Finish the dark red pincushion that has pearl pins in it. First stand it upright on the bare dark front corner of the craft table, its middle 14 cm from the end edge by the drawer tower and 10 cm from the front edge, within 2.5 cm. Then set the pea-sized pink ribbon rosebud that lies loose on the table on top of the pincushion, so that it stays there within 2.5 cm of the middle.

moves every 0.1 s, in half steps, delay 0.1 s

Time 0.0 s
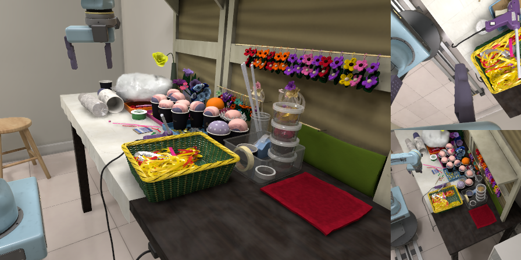C521 R448522415501599515599496516072e370474379

hold
R502500502500496500500
R507502506500492498500
R514506511501482494500
R523508519500470492500
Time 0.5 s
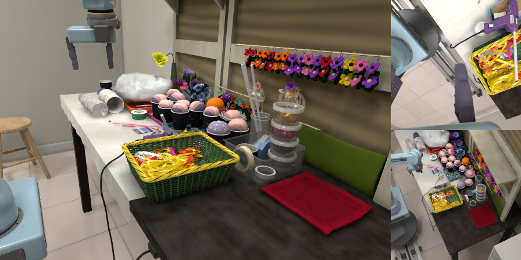C521 R449523416502599516598495520072e370474380

R531510527500458490500
R538514532500448488500
R542514533499442485500
R545516538499438484500
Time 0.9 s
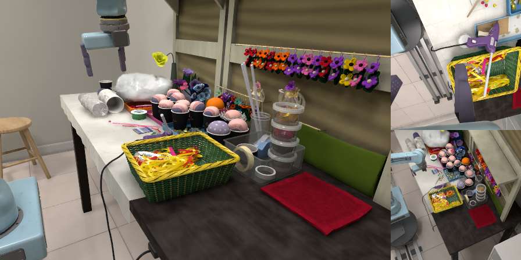C521 R456525422504598517584487552072e376474383

R545516538500438482500
R545516538500438482500
R547514538498436481500
R547514538495438483500
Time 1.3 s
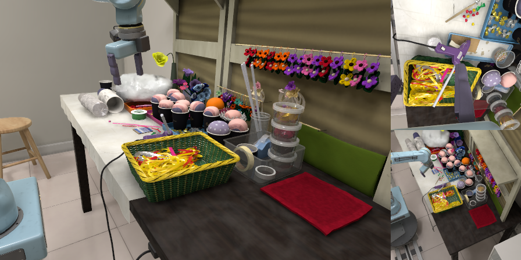C521 R466529430509598519549479585072e385475388

R545514538495440483500
R545516538496438481500
R545516538496438481500
R545516538496440481500
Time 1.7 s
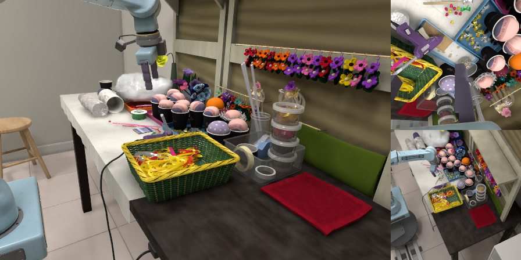C521 R476532438512597521502479598072e394477393

R547516538494438478500
R545514538492438478500
R545514538492440480500
R547516538492440480500
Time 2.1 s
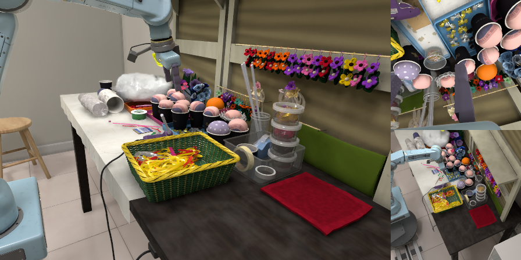C521 R486535447516596523454487588072e403480398

R546516536492442480500
R544514536492442478500
R538514532492448480500
R533510527493456484500
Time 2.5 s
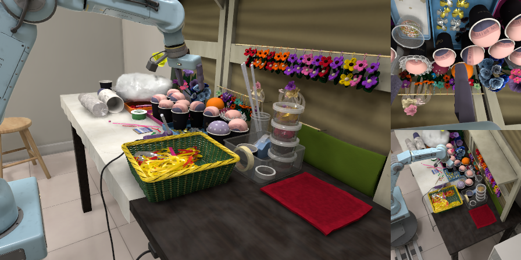C521 R496539455520595525420501560072e413485402

R523506519494470489500
R516506513498480491500
R507502507499490496500
hold
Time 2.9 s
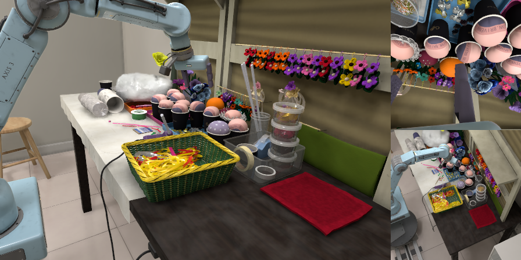C521 R501540459522594526410510542072e418488404

hold
hold
R502502500
R507504504
R516508510
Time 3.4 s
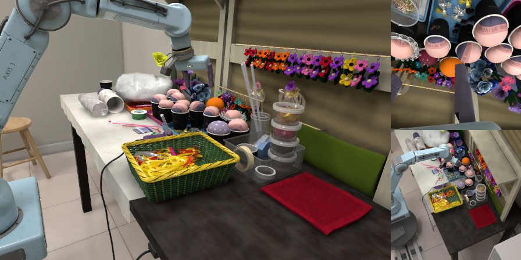C521 R501541459522594526409510541072e419488404

R533514519498500502500
R549522529
R566530538497500504500
R573536542495500503500
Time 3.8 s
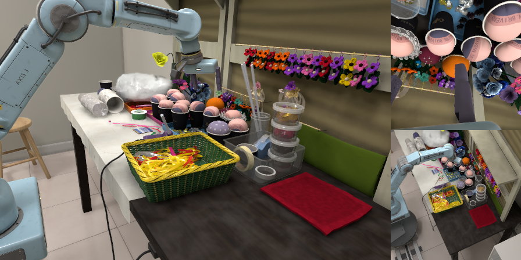C521 R509544463521595525409509541072e426494408

R569544541
R552542533498500502500
R539544527498500502500
R530548523498500502500
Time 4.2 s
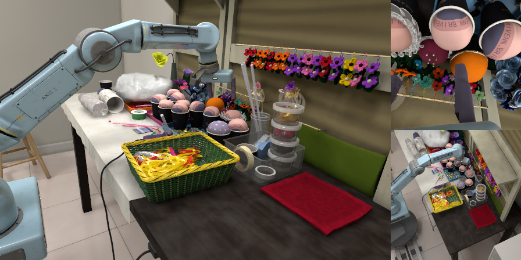C521 R523553471519596522409509541072e441511418

R521538515
R512524509
R504508503500500500500
hold
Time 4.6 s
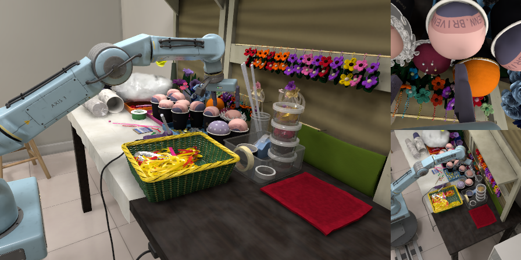C521 R526560474518596521409508541072e447520422

R500502500
hold
hold
R502508502
R503518505
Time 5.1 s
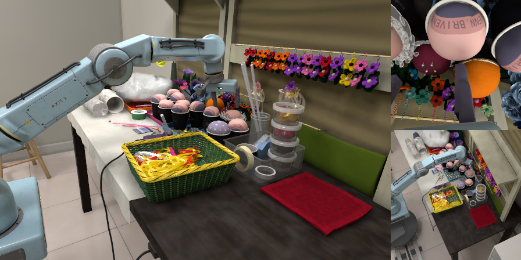C521 R526561474518596521409508541072e447520423

R505526507
R507528507
R507528507
R505526507
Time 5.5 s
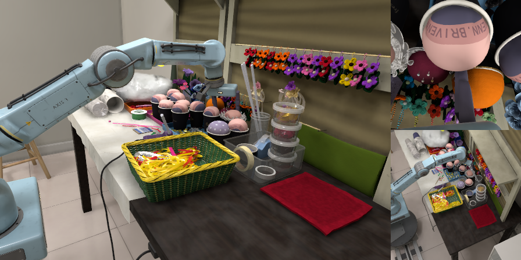C521 R527565475518596521409508541072e448522423

R503524505
R505524505
R505520505
R503516505500498500500
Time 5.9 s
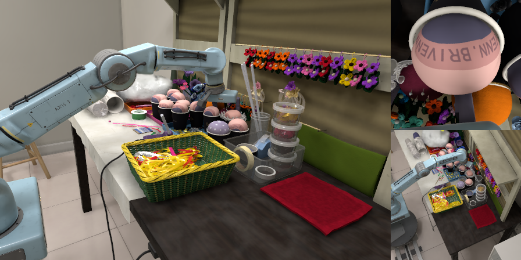C521 R528571477518596521409508541072e449524424

hold
R500504500
hold
hold
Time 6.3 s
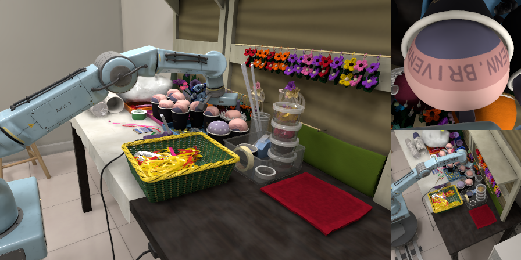C521 R529573477518596521409508540072e449526425

R505498497
R509498496500500500485
R509500496
hold
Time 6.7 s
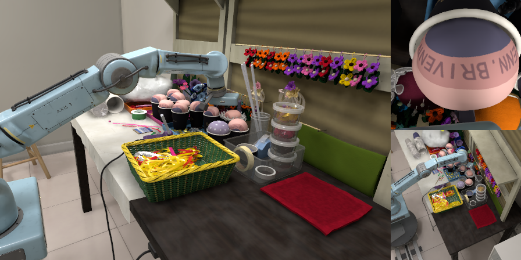C521 R530573477518596521409508540069e450527425

hold
hold
R500500500500500500492
R500500500500500500496
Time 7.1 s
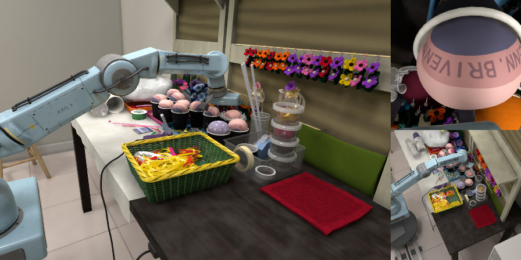C521 R530573477518596521409508540059e451527425

R500492500
R498480500
R498464500
R498450500
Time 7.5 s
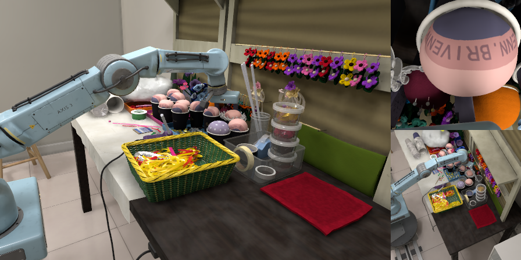C521 R530570477518596521409508540056e450527425

R498448500
R498450500
R494452499
R493466496e510532510
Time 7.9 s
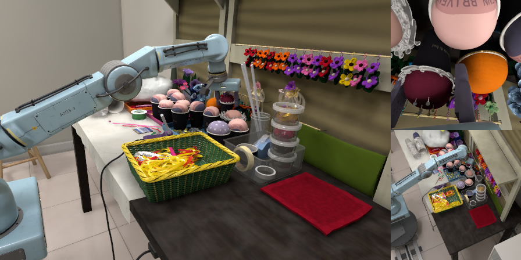C521 R530559476518596521409509540056e452531427

Re505514503
hold
R500500500
hold
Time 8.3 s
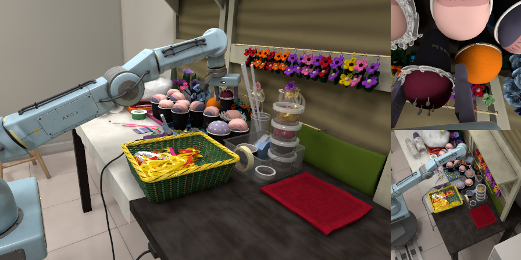C521 R529556476518596521409508540056e453536428

hold
R500494500e500494500
R500480500e500480500
R500464500e500468500
R500454500e502464502
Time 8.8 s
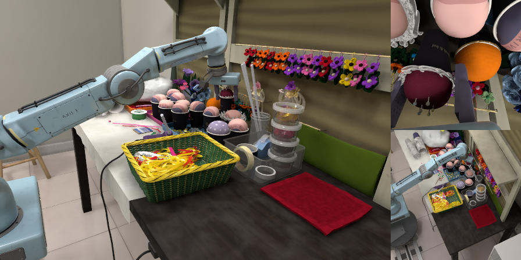C521 R529554476518596521409508540056e453534428

R502452500e502460502
R502456500e500456500
R502466500e498454500
hold
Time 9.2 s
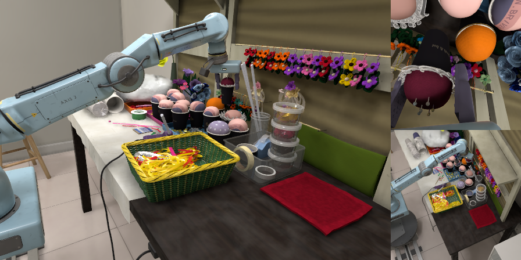C521 R529543476518596521409509540056e453524428

R500498500
hold
hold
hold
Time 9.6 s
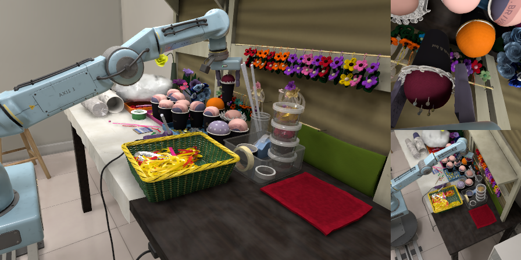C521 R529542476518596521409508540056e453521428

R498496491500502500500
R489492483500504500500
R477486473500506500500e460404457
R472488468498508500500
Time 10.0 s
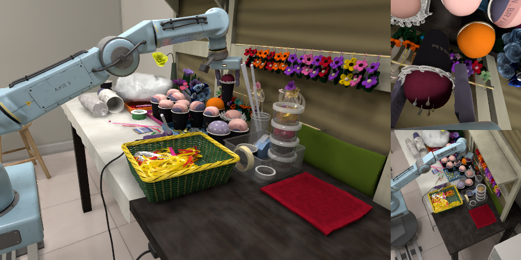C521 R528541474518596521409508541056e450512425

R466484456498510500500
R455480442500512502500
R449478430500514502500
R448476416500516502500
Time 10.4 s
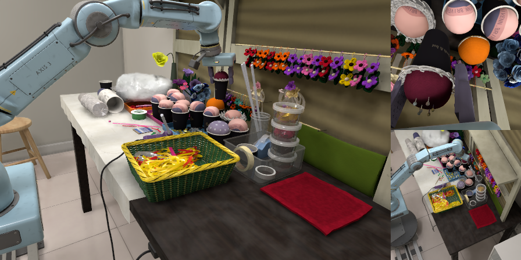C521 R520538465519596519412508548056e439493415

R450478406498518502500
R460482400498518502500
R466484397500518502500
R478490391500518502500
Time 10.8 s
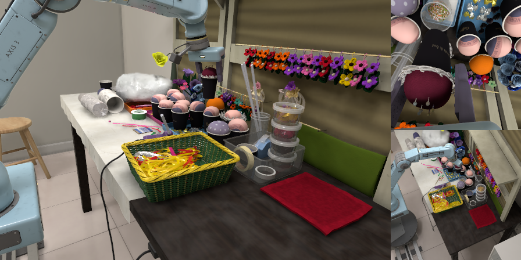C521 R510533445521597516419508559056e425478403

R488496391498518502500
R498502389498518502500
R505504389500518502500
R512506392500518500500
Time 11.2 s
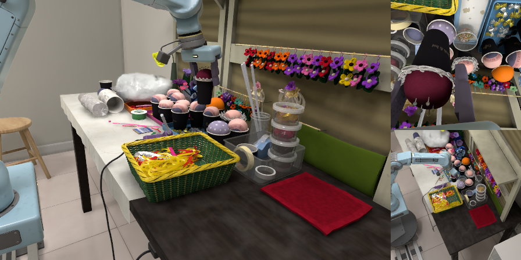C521 R507532421522597512428508569056e417471393

R518508391498518500500
R521510390498518500500
R521512390500518500500
R518510391500518500500
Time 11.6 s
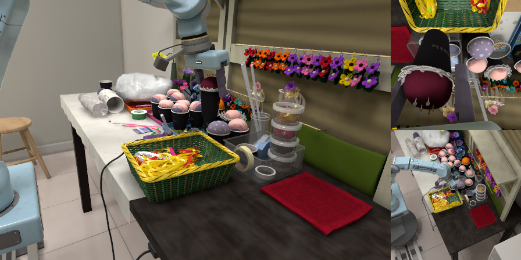C521 R510534397523597509438508578056e417471386

R521510390500520500500
R521512390498520500500
R520518392498518498500
R518524393500518498500
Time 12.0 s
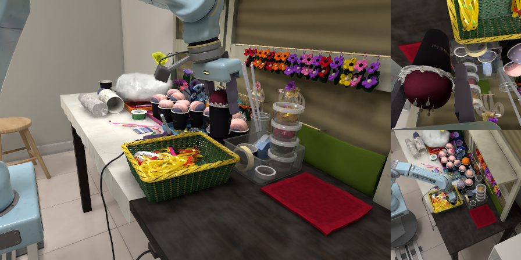C521 R514536373524597505450508586056e421473379

R517534397500518498500
R518550406500518498500
R516562413500518498500
R511574429500518498500
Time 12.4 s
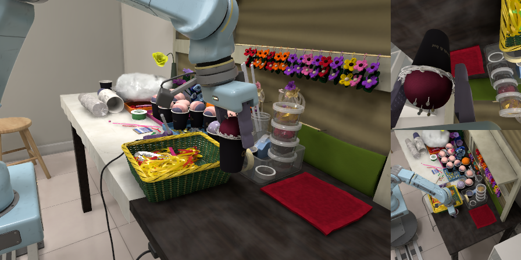C521 R518544351526597502463508592056e427477372

R507580444498516498500
R506570462498512500500
R506556473500508500500
R504550482500506498500
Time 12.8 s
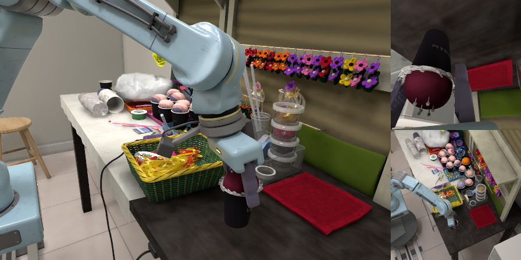C521 R520560338527596499473509596056e434483366

R502544488
R501534494500500500500
R498524498
R498512502
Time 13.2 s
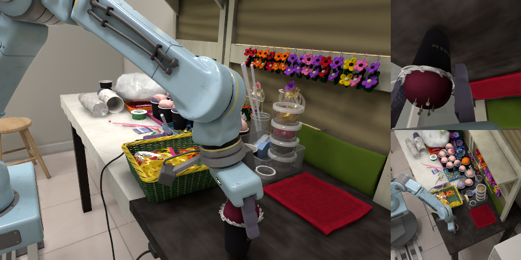C521 R521569335527596499476508597056e437486364

R500504502
hold
hold
hold
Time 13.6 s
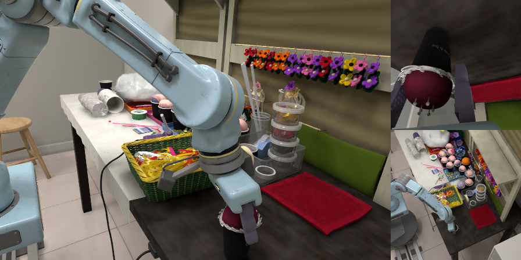C521 R520571335527596499476508597056e438486364

R500502500
R500506500
R500510500
R500510500
R500510500
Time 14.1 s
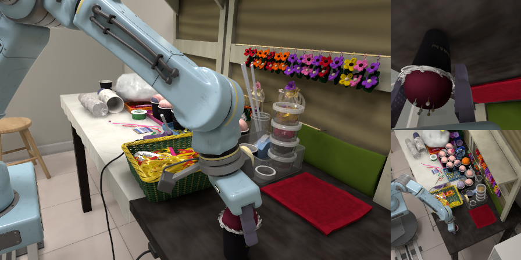C521 R520572335527596499476508597056e438487364

R500500500
hold
hold
hold
hold
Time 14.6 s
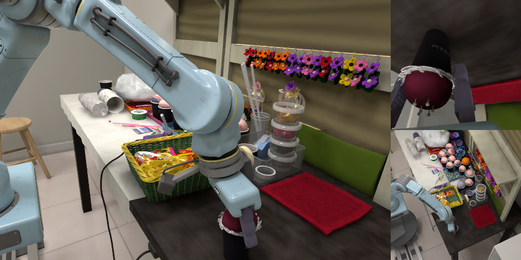C521 R520573335527596498476508597056e438487364

hold
R500500500500500500516
R499500506
R498500512
R498500510
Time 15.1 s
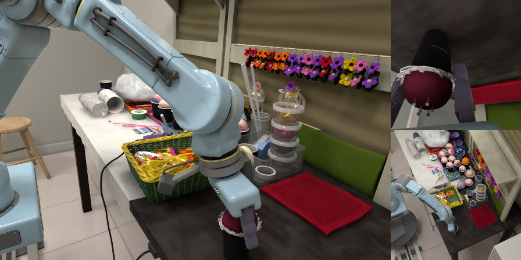C521 R520573336527596499476508597063e438487364

R497500504
R498492502
R496478501
R492462500
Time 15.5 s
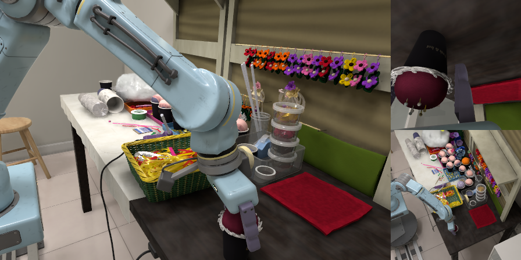C521 R520572337527596499476508597072e437486365

R488448500
R483440505
R481436510500498500500
R476430519502492502500
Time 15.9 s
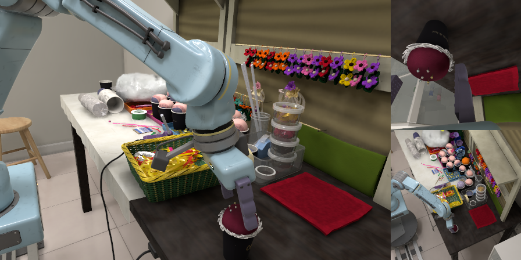C521 R517562338527596498476508597072e432482366

R469424530502488502500
R460422547502486500500
R452426562504484501460
R444444574504482503460
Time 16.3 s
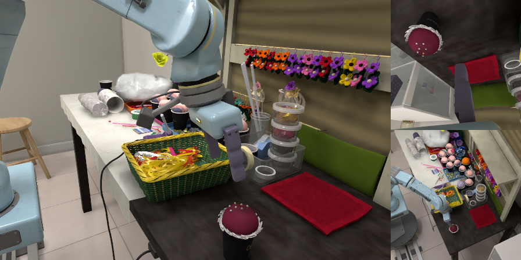C521 R511546344527596501469507595072e422474370

R442466584504482503460
R438482593504482501460
R437492595504484501469
R440498594504484501500
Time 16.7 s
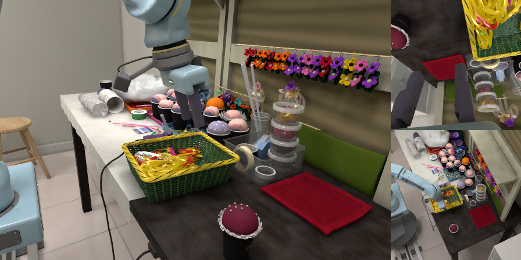C521 R498537362525596508456505590034e407467376

R437500595504484501500
R437500595504484501500
R438500593504482501500
R438504593504482499500
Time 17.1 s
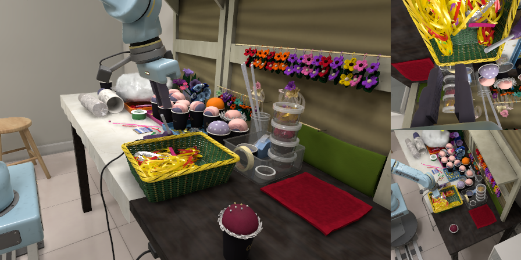C521 R485536383524596513446502584017e394463381

R438504593504484499500
R440508594504484499500
R438512593502484498500
R438518593504484499500
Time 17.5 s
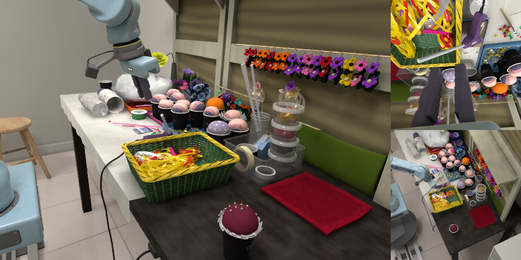C521 R471537403523595519436501576017e383461383

R438520591504482499500
R439526589504482499500
R439528587504484499500
R439532587504484499500
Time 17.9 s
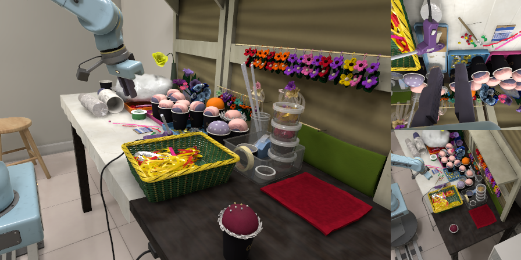C521 R457542424522595524426500567017e376460384

R439536585504484499500
R440542584505484497500
R440546584505484497500
R440548582505484497500
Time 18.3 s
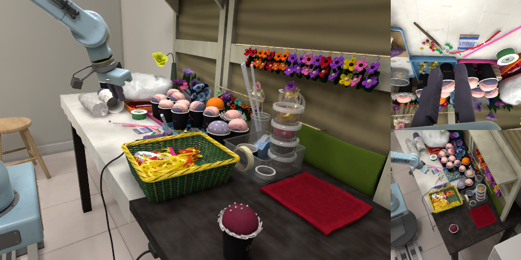C521 R444550443520594529419499558017e376460386

R443552580505484497500
R445552576505484497500
R446554573505486497500
R454546562505488497500
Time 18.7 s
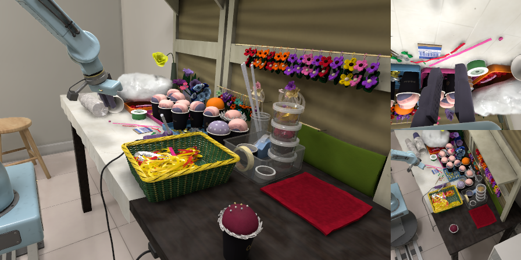C521 R431561460518592535412499548017e384462392

R461536551502490498500
R474524536502492498500
R485514521
R494508509
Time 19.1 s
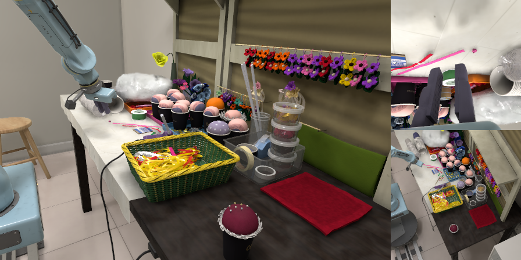C521 R423569472517591538409500540017e390464401

hold
hold
hold
R498504508
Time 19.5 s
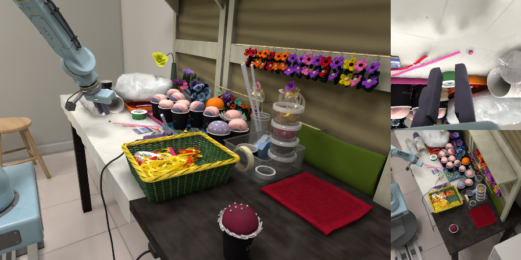C521 R422570473517591538408500540017e390464402

R498512518
R499522535500502500500
R500528547
R499532555500504500500
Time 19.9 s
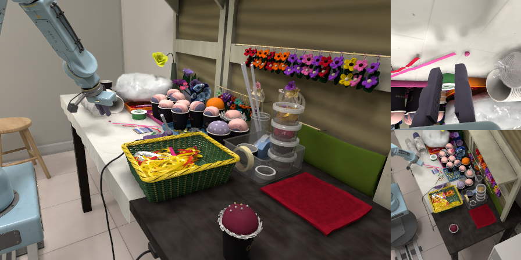C521 R422574478517591538409500541017e391465407

R498532551
R496526540
R499516524502502498500
R500506510
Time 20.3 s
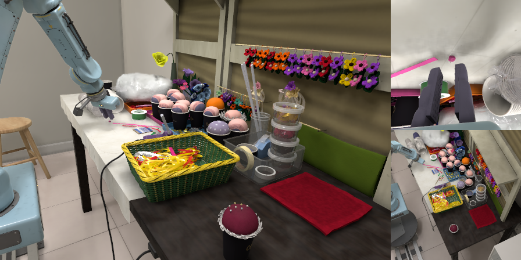C521 R421580488518591538409500542017e393470420

hold
hold
hold
R502508502
R503514505
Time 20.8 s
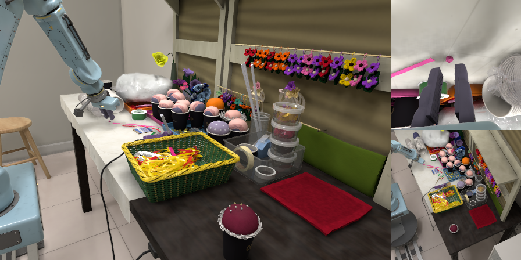C521 R421581489519590539410500543017e392470421

R503516505
R504512501
hold
hold
